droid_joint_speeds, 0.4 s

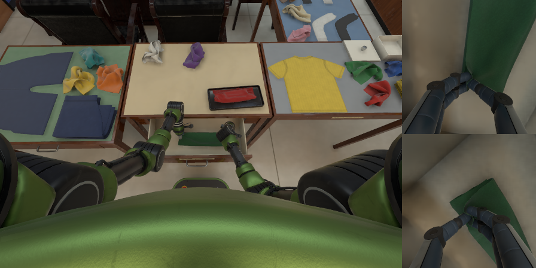R joints -18 -6 78 -42 -46 -110, 460 -155 664, 8 1 -100, -88 47 -6, 0, tips 0 -6 145, 12 5 146, -12 4 146. L joints -11 18 50 9 -103 14, 469 129 663, 7 0 -100, -100 -6 -7, 0, tips 0 5 145, 12 -6 147, -12 -7 146. Torso joints 659. Base. Head 0 69. Camera 89 0 1638, 36 0 -93, 0 -100 0

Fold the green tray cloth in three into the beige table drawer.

[0.00, 0.00, 0.00, 0.00, 0.00, 0.00, 0.77, 0.000, -0.029, 0.003, 0.000, 0.027, 0.003, 0.000, 0.025, 0.002, 0.00, 0.00, 0.00, 0.00, 0.00, 0.00, 0.77, 0.000, 0.029, 0.002, 0.000, -0.028, 0.003, 0.000, -0.024, 0.001, 0.000, 0.000, 0.000, 0.000, 0.00, 0.00]
